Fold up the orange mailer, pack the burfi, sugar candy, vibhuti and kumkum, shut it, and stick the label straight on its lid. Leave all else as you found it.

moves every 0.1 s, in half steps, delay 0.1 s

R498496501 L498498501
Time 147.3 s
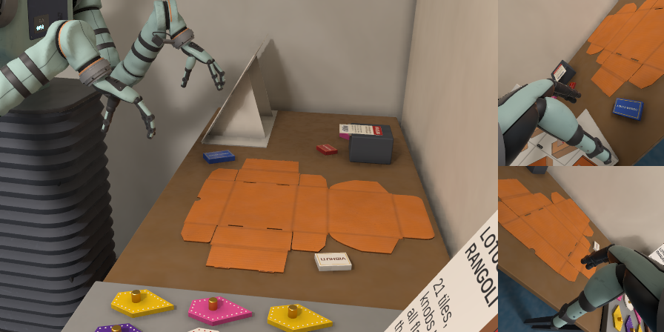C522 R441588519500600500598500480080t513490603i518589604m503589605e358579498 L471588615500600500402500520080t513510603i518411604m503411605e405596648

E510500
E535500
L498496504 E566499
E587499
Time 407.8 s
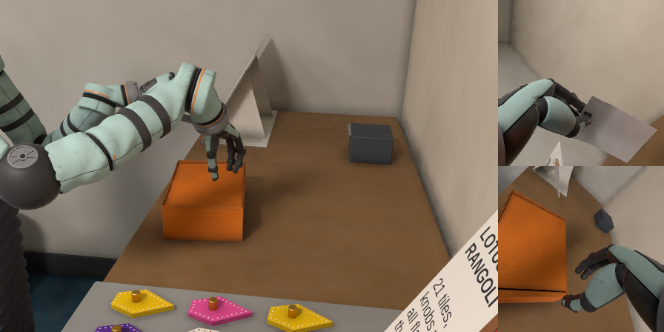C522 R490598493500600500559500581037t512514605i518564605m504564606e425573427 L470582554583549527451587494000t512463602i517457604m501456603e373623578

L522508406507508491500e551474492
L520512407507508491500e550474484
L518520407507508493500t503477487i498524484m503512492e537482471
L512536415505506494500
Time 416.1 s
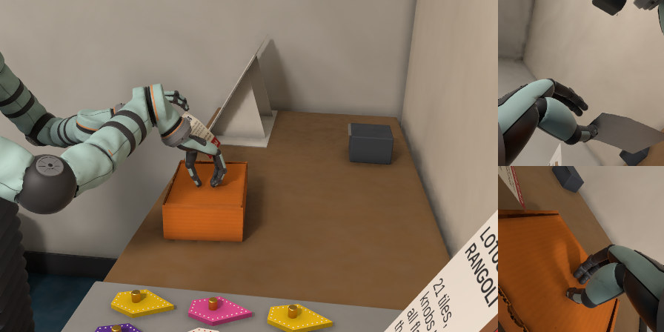C522 R480614517504600501598496521019t513525604i518557605m503556605e424584445 L463591559591536522462593505026t512480604i517441605m504441606e365616603

Ri500502500m500503500
Rt500481499i500506500m500508500 Lt500501501
Ri500503500
Rt500484499i500509500m500512500
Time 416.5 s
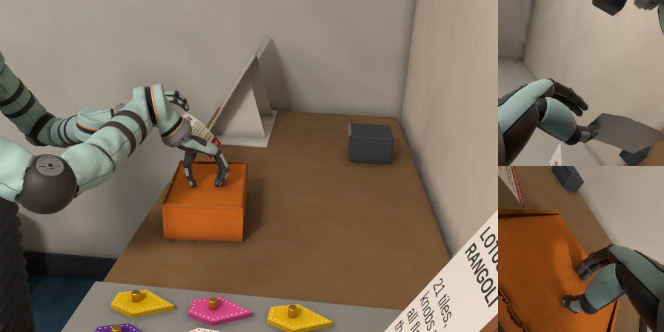C522 R480614517504600501598496521039t513511604i518565605m503563605e424584445 L463591559591536522462593505026t512480604i517441605m504441606e365616603

Rt500492500i500510500m500511500
R498504498500500500500t500497501i500517499m500516499
Rt500497501i500521498m500520499
Rt500494500i500518497m500522498
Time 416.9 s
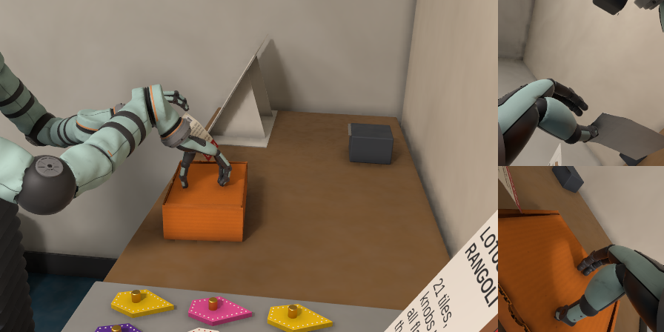C522 R480615517505600501598495521064t513498603i518575605m503576604e424584444 L463591559591536522462593505027t512481605i517441605m504441606e365616603

Rt499490498i500507499m500509500 Lt501499500
Rt499488497m500500501
Rt499490497m500496502
Ri500499501m500495502 Lt500500499
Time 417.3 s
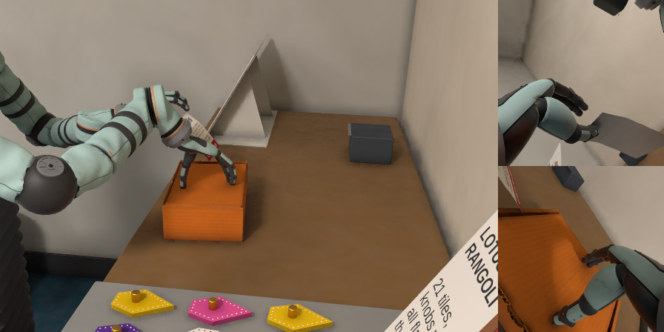C522 R480615517504600501598496521080t513490603i518591603m503594604e424584445 L464591559591536522462593505026t513481605i517441605m504441606e365616603

R498500500t500500501 Lt500500499
Rt500503502m500493502
hold
Rm501493501
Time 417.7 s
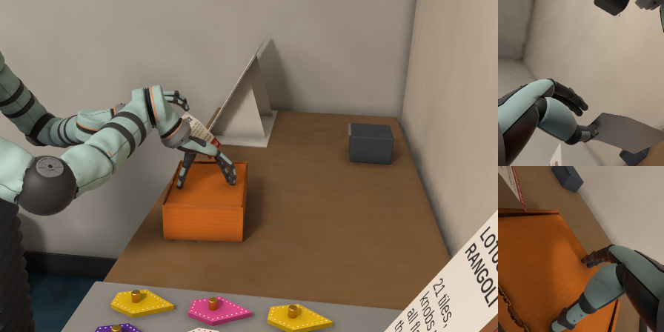C522 R480615517505600501598495521080t512486602i518590604m503593605e424585444 L463591559591536522462593505026t513480604i517441605m504441606e365616603

Rt501502501m501492501
R496486498t501502501 L498494500
R496458498t501503501m501493501 L500488500
R503446488500492502500t500506501i500495501m500496500 L498482500t500500501
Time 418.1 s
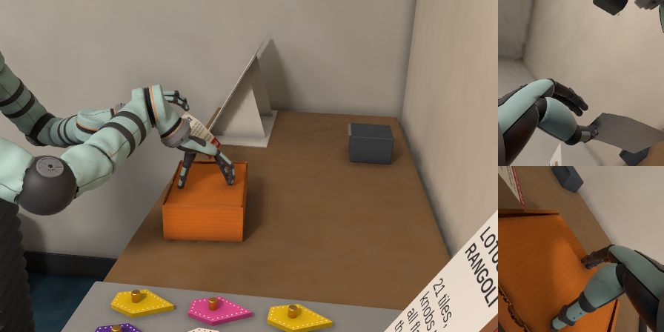C522 R480614517505600501598495521080t513489603i518590604m504587605e424584444 L463591559591536522462593505026t513480604i517441605m504441606e365616603

R510460473500476502500t500516503i500489503m500496500 L498480498
R516474459500466502500t500505501i500497501m499499500 L498480498
R518478453500464502500t500504500i500496500m500496500 L498482498
R518478453500464502500t500501499i500492499m500496500 L501484484500498500500
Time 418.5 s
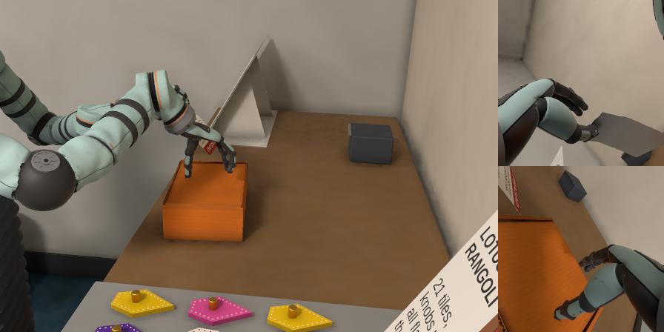C522 R482606512504600501593496536070t513500605i518582606m504583605e425580439 L464588559591536522462593505026t513481605i517441605m504441606e366616603

R518480455498462502500m500496499 L507488463496494500500
R518480455498462502500t500507500i500491500m500492500 L513492447494492499500e536516437
R518478455500464502500t500505500i500496500 L513492443494490499500e538514433
R518478455500464502500t500509500i500492500m500491500 L513494443494490501500e534512429
